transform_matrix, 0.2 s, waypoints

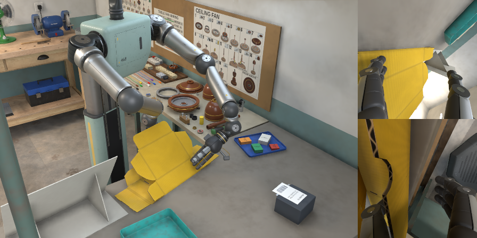R 365 -47 798, 38 4 -92, -92 -8 -38, 76, tips 0 -48 145, 23 46 147, 0 45 147, -23 46 147. L 561 -75 895, -34 -78 -53, 41 -63 66, 126, tips 0 76 145, 23 -74 147, 0 -74 147, -23 -89 140. Base. Camera 1298 -1147 1834, -53 69 -48, 79 61 0
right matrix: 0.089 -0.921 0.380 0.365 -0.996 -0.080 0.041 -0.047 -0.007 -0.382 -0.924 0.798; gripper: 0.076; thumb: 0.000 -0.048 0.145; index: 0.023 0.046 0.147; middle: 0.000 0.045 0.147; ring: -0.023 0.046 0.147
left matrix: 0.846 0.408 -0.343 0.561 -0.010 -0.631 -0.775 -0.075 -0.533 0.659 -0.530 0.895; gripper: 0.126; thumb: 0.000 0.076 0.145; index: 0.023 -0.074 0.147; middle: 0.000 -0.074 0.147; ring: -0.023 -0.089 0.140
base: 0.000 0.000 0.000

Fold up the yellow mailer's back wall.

right matrix: 0.086 -0.934 0.346 0.366 -0.996 -0.081 0.031 -0.049 -0.002 -0.347 -0.938 0.790; gripper: 0.061; thumb: 0.000 -0.043 0.146; middle: 0.000 0.046 0.147
left matrix: 0.846 0.487 -0.218 0.591 0.037 -0.460 -0.887 -0.056 -0.532 0.742 -0.407 0.905; middle: 0.000 -0.074 0.146; ring: -0.023 -0.101 0.129
